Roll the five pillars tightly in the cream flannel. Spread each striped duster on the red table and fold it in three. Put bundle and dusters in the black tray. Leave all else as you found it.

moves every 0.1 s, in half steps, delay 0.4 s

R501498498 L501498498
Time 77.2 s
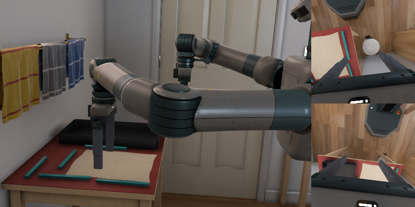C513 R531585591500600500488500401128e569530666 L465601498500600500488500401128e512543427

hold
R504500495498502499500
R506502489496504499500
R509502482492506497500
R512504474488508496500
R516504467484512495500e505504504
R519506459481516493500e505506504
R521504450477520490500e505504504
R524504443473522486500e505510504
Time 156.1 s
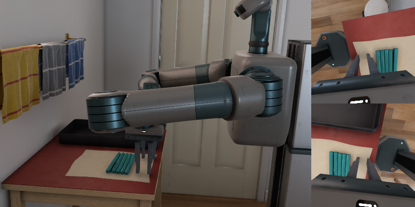C513 R498632579500600500599500488029e502567663 L494632543500600500401500511029e474554461

hold
hold
hold
hold
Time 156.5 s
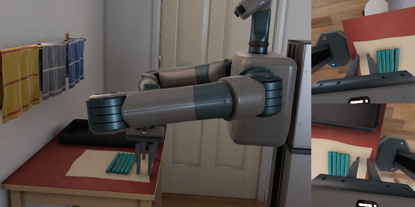C513 R499633579500600500599500488029e502568663 L495633543500600500401500511029e474555462

R503500500 L503500500
R503502500 L503502500
L503504500
R503504500 L501506498
hold
L501504498
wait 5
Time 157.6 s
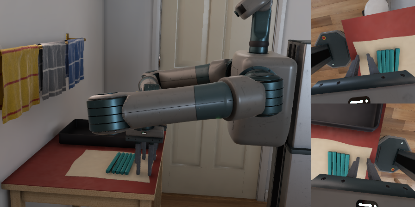C513 R499633579500600500599500488029e502568663 L495633543500600500401500511029e474555462

R500502500500500500495 L501502498500500500495
L500502500
R497502500500500500494 L498504499500500500496
R494504501 L496504499
R494504501500500500496 L496502499500500500495
R494502501 L494504501
R494502501500500500496 L494504501500500500496
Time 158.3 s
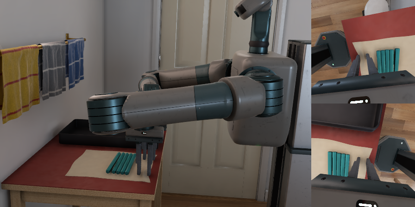C513 R499633579500600500599500489024e502568663 L495633543500600500401500511024e474555462

R494504501 L494504501
R494504501502500501497 L494502501499500502497
R493504502 L493502499
R493502502502500501497 L494504498499500502497
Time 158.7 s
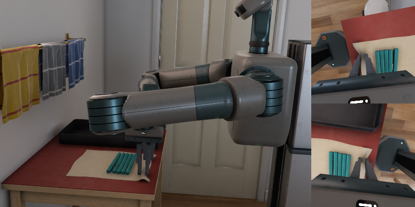C513 R498633579500600500599500489012e502568663 L494633543501600500401501511012e474555461

L494504498
R494504501 L496504499
R494504501 L493504499
hold
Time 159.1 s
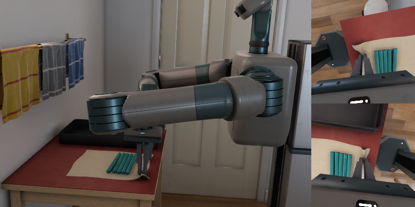C513 R497633579500600500599500489008e502568663 L493633543500600500401500512008e474555462

R497504500500500500490
L498504499502500501500
hold
hold
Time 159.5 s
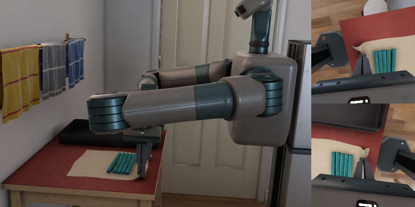C513 R496633579500600500599500489006e502568663 L492633543500600500401500512003e474555462

hold
hold
hold
hold
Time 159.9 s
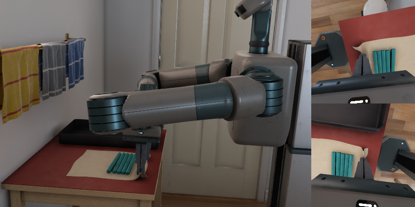C513 R496633579500600500599500489002e502568663 L492633543500600500401500512003e474555461

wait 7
R499496502 L498496499498500499500
R499490502500500497500 L498490499500500497500
R496480502499500494500 L496480499499500494500
R494472501500500490500 L496474499499500492500
R492468501500500487500 L493468499499500489500
R489468501498500486500 L490468500498500486500
R486470502497500485500 L486470502498500483500
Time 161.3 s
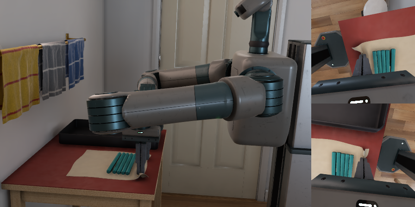C513 R495632579501600500599499489002e502567663 L491632543501600500401501512002e474554461

R483472502498502483500 L483472502498500483500
R480474503498502483500 L480474503498500483500
R480476503499500482500 L479476501498500483500
R479478501498500483500 L479478501498500483500
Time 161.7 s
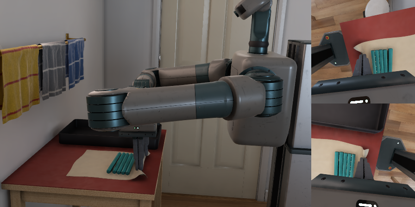C513 R494628579508600499599492489002e501564663 L490628543508600499401508512002e474551460

R478480503498500483500 L476480502498500483500
R475480503499500484500 L476482502498500483500
R475482503498500486500 L476482502498500483500
R480484503499500489500 L480486503
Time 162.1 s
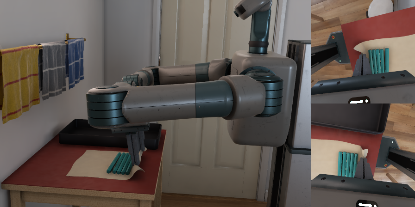C513 R491624579517599498598483489002e501562663 L487624544517599498402517511002e474550461

R486488502500500490500 L485488503499500492500
R492492501 L492492501
hold
hold
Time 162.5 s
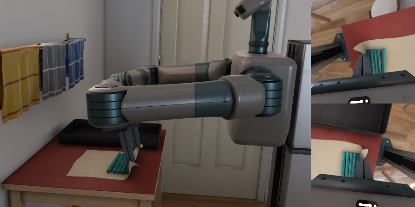C513 R486621580527596497595472489002e499561660 L482621544528596497405528511002e473550462

hold
hold
hold
hold
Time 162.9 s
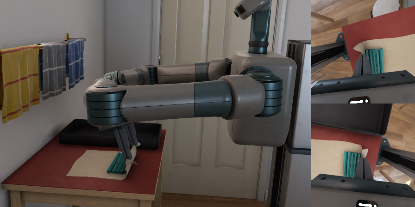C513 R484619580531595497594469489002e499561659 L480620544531595497405531511002e473550463

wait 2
R500496500 L498496499500500497500
R496494502500500497500 L496494499
R492490501499500494500 L492490501499500494500
R489488501499500494500 L489488501499500494500
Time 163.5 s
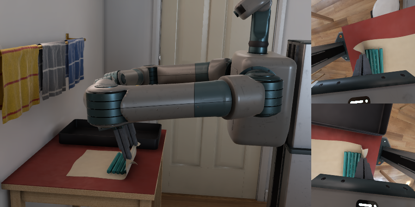C513 R484620580531595497594469489002e499561659 L480620544530595497405531511002e473550463

R486486502499500494500 L486486502499500494500
R484486501499500494500 L484486501499500494500
R483488502499500492500 L484488501499500492500
R483490502499500492500 L484490501499500492500
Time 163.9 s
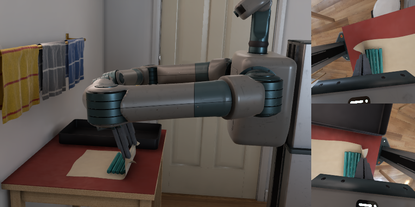C513 R483619580533594496594467489002e498561659 L479619545533594497406533511002e473550463

R483492502499500492500e491490485 L483492502499500492500
R483492502499500492500e489484484 L483492502499502492500
R487492500499500492500e491478488 L486492502499502492500
R492494501e491480488 L490494500
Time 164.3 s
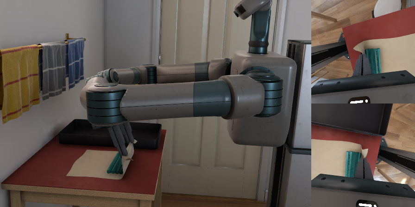C513 R480617581536593496592463489002e497560658 L476617545536593496408537510002e473550465

R494496501500500497500e495484494
R499498502
hold
hold
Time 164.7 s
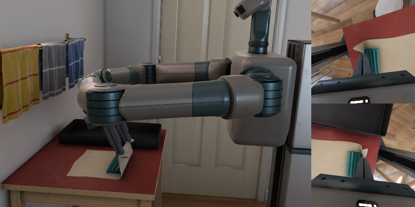C513 R478616581541591495590459490002e496558656 L473616545541591495410542511002e472550467

hold
hold
hold
hold
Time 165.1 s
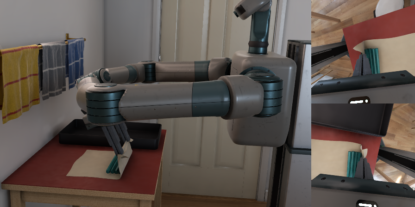C513 R477616581542591495590458490002e496555655 L473616545542591495410542511002e472550468

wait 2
R497496500501500498500 L497498500498500499500
R492496501 L493496499
R486494502500500497500 L486494502500500497500e497494513
R482494504500500497500 L482492501501500496500
R480492503501500496500 L479492501499500494500
R478492503501500496500 L479492501
R476494502499500494500e490492480 L479496501498500496500
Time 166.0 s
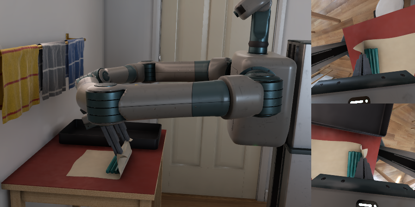C513 R476615581542590495590457490002e495555655 L472615545542590495410543511002e472550468

R478498503499500494500e490488480 L476498502498500496500
R478500503499500494500e490482480 L478500503499500494500
R478502503499500494500e488484476 L478500503499500494500
R478502503 L479502501499500494500
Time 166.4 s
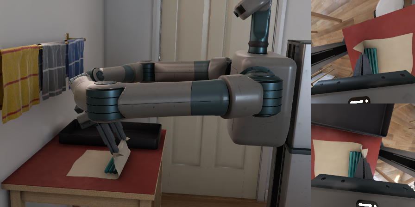C513 R472614582545589495589455489002e494555653 L468614546545589495411545511002e471550471

R479502501499500494500 L479502501499500494500
R479504504 L479506501499500494500
R479508504499500494500 L479508501
R479510501501500496500 L479510501498500496500
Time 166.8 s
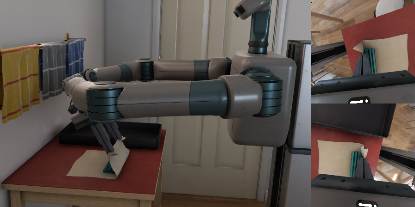C513 R468615582548588494587452490002e493552650 L464615546548588495413548510002e471550474

R480510503501500496500 L482510501500500497500
R484508501 L484508501500500497500
R489506501500500497500e493498479 L489506501500500497500
Re495492486
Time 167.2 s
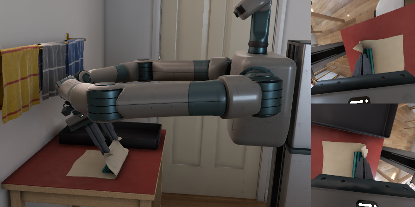C513 R464616583551586494585449490002e492552646 L460616547551586494415551510002e471551477

hold
hold
L501498498
hold
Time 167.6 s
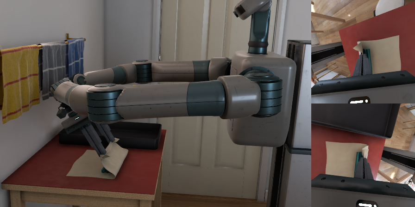C513 R461618583553585494584447490002e490553643 L457617547553585494416553510002e470553481

hold
hold
hold
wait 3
R499504502 L500504500
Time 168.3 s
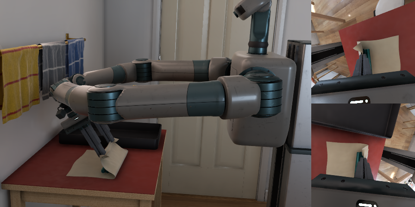C513 R461618583553585494584447490002e490552643 L457618547553585494416553510002e470553481

R494508501 L496508499
R492516501 L492516501
R489522501 L489522501
R489526501 L489526501
R492528501 L490528500
R493528499 L493528499
R494528501 L496528499
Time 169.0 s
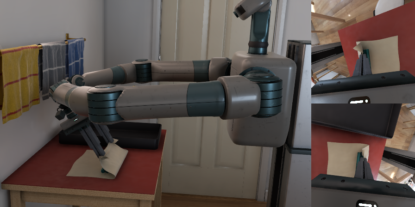C513 R460619583553585494584447490002e490554641 L456619547553585494416553510002e470555483

R496524502 L497524500e502510514
R499518502 L497518500
R500510500
hold
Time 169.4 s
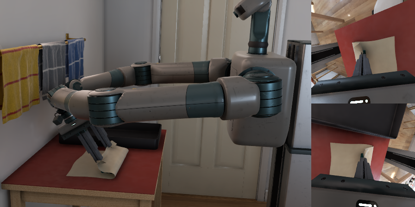C513 R458624583553585494584447490002e489556640 L454624547553585494416553510002e470557484

hold
L501500498
hold
hold
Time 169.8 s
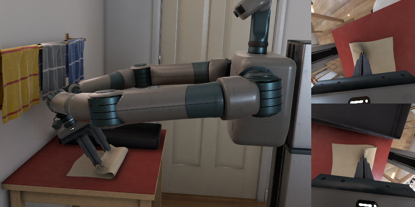C513 R457627583553585494584447490002e489558639 L453627548553585494416553510002e471558485

R503498500500500500510 L503498500
R503498500500500500508
hold
hold
R500496500500500500508
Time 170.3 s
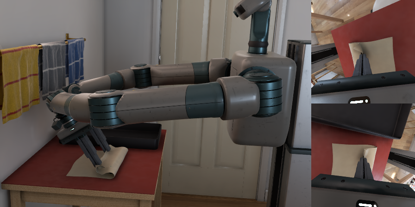C513 R457628583553585494584447490002e489558638 L453628548553585494416553510002e471558485

R497494500
R492490501500498503506
R486484502501498506500
R486476499501500511507
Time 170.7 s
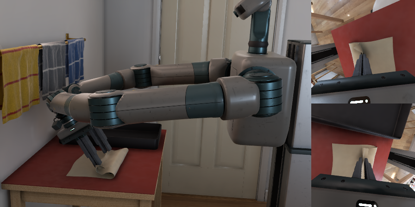C513 R457628583553585494584447490010e489558639 L453628548553585494416553510002e471558485

R490472497501502516500
R498470493497502520516
R507470488493504525500
R516472482491504528516
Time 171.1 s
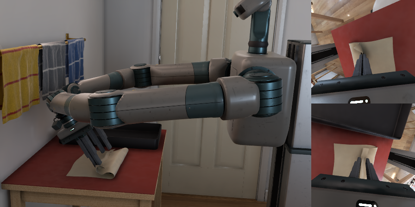C513 R456627583552585494585448490021e489557638 L453628548553585494416553510002e471558485

R524476478488506531500e526482568
R531482473487506530514e529484568
R532486472487506530500
R531490466485504529510
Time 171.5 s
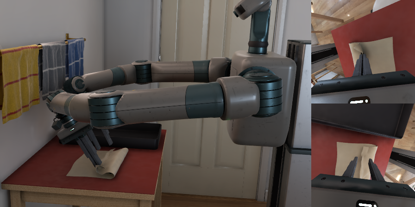C513 R455622582543590493590457490044e490553643 L453628548553585494416553510002e471558485

R528494464487502530500
R527500462487502530510
R525504461487502530500
R522506462489502527504
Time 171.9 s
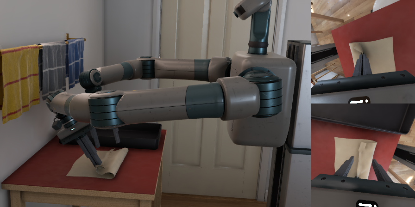C513 R459619579525596486596473489074e495550654 L453628548553585494416553510002e471558485

R517504468490502523500
R513502477493500515500
hold
hold
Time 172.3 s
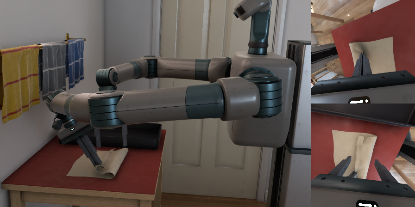C513 R463619572505597478599492489098e499551662 L453628548553585494416553510002e471558485

hold
hold
hold
hold
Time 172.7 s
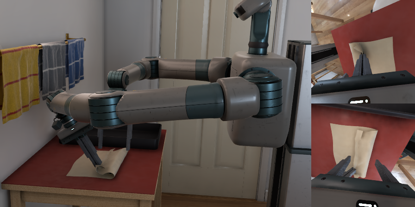C513 R465620569497597475599500489098e500552663 L453628548553585494416553510002e471558485

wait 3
R501504498503500500493
R501510498507500501481
R501518496513500500500
R501522496517500498494
R501522496517500498500
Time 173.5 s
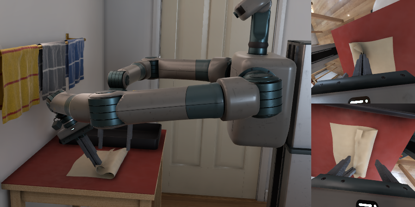C513 R465620568497597475599500489097e500552664 L453628548553585494416553510002e471558485

R501516498514500498500
hold
R502502501
hold
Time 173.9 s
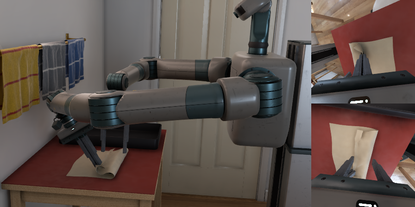C513 R465624568498598482599500489073e497551658 L453628548553585494416553510002e471558485

hold
hold
R501502498
R501506498
R501510498
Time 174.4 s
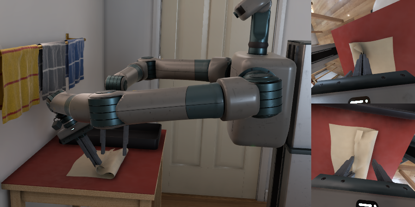C513 R465625568499599486599500489073e496551656 L453628548553585494416553510002e471558485

R503512500
R503512500
R503512500
R503512500
R503514500
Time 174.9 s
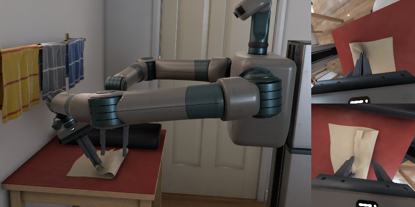C513 R464626568499599486599500489073e496552656 L453628548553585494416553510002e471558485

R503514500
R501512498
R501512498
R501512498
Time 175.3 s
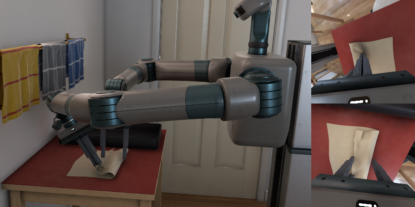C513 R465629568499599486599500489073e496554656 L453628548553585494416553510002e471558485

R503510500
hold
hold
hold
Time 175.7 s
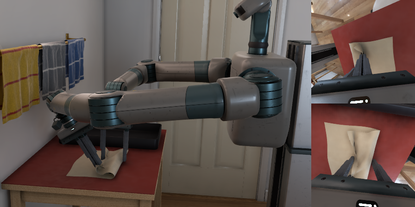C513 R465632568499599486599500489073e496555656 L453628548553585494416553510002e471558485

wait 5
L503498500500500500508
hold
L503498500500500500507
L500498500
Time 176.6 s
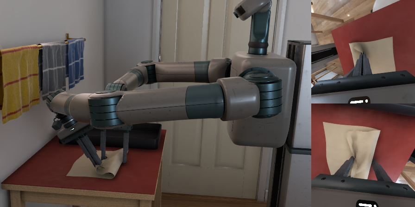C513 R465632568499599486599500489073e496556656 L453628548553585494416553510002e471558485

L496496499
L487492500503500502500
R500498500500500500496 L482488501505498504508
L483484499509496507500
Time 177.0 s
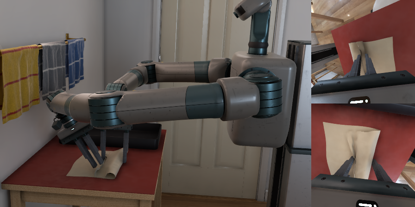C513 R465632568499599486599500489073e496556656 L453628548553585494416553510017e471558486

R501498498500500500496 L490478497514494511509
L498476493518492516500
R504498498502500501496 L503474490520492520508
R506498499 L511472489520492523500e513480404
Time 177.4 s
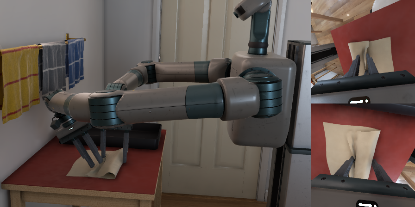C513 R465632568499599486599500489069e496556656 L451627548552585495415552510025e471558486

R507498501500500500495 L520470487522492524508
R508498499 L527472488522492524500
R508500499500500500497 L530476490522492524508
R508500499 L535478494520494523500
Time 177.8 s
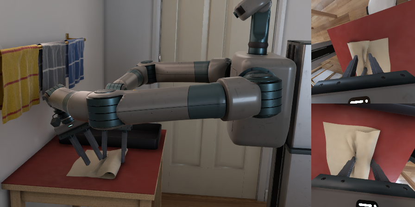C513 R465632568499599486599500489061e496556656 L450624547545589504411544511042e471556476

R508498499500500500495 L539480495520496523508
R507498501 L544484496518496522500
R506498499500500500497 L547488498517498521504
R506498499 L543490500515498517500
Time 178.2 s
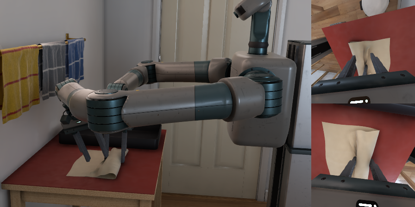C513 R466632568499599486599500489053e496556656 L453620545531593517405530511058e474553459

L534492501513498513500
R504498501 L523494500
hold
hold
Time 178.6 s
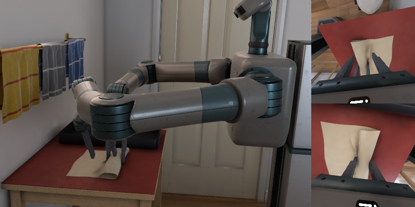C513 R467632568499599486599500489046e496556656 L461617544517594529402514511070e480553444

R502498501500500500495
hold
hold
hold
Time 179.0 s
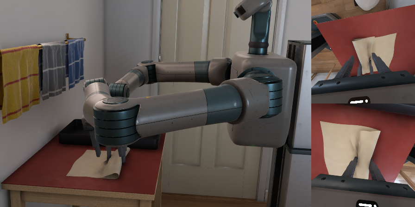C513 R467632567499599486599500489045e496556656 L464616544512594533401509511070e481554441

hold
hold
hold
hold
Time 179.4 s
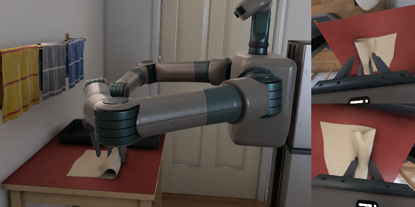C513 R467632568499599486599500489040e496556656 L464616544512593533401509511070e481554441

hold
hold
hold
hold
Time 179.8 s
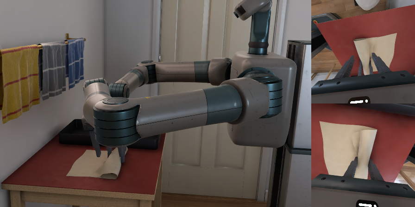C513 R467632568499599486599500489040e496556656 L464616544512593533401509511070e481554441

hold
hold
hold
hold
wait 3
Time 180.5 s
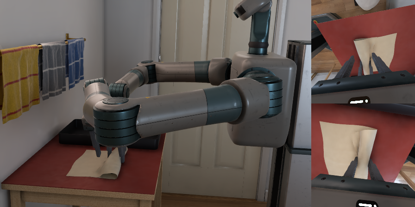C513 R467632568499599486599500489040e496556656 L464616544512593533401509511070e481554441

L504504505498500503500
L504512511495500506500
L505520516493502509500
L506526522491502511500
L506528525490500513500
L506532522490500513500
L505534516
